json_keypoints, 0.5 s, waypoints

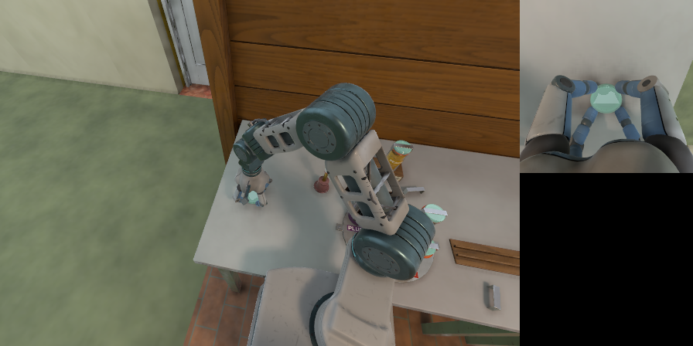R 408 299 20, 0 0 -100, 68 73 0, 51, tips 0 -34 157, 34 0 157, 0 36 157, -37 0 157. Base. Camera 10 180 756, 56 13 -82, 23 -97 0
{"arm": {"points": [408.0, 299.1, 139.9, 384.0, 273.1, 19.9, 432.5, 325.0, 20.0], "thumb": [0.0, -34.2, 157.3], "index": [33.7, 0.0, 157.3], "middle": [0.0, 35.9, 157.1], "ring": [-36.6, 0.0, 157.3]}, "base": [0.0, 0.0, 0.000]}

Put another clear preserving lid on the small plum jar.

{"arm": {"points": [409.1, 224.2, 192.3, 390.2, 203.8, 72.3, 428.5, 244.8, 72.4], "thumb": [0.0, -26.9, 154.8], "index": [21.4, 0.0, 152.6], "middle": [0.0, 23.1, 153.1], "ring": [-24.7, 0.0, 153.1]}}
